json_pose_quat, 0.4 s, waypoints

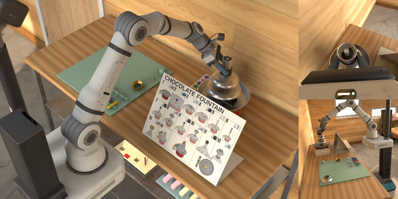R 735 -137 258, 36 -57 -74, -85 -53 0, 49. Base. Camera -453 -906 1384, 50 53 -68, 71 -71 -3
{"arm": {"position": [0.735, -0.137, 0.258], "rotation": [0.175, 0.815, -0.454, 0.316], "gripper": 0.049}, "base": [0.000, 0.000, 0.000]}

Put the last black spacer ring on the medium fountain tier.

{"arm": {"position": [0.736, -0.137, 0.252], "gripper": 0.039}, "base": [0.000, 0.000, 0.001]}
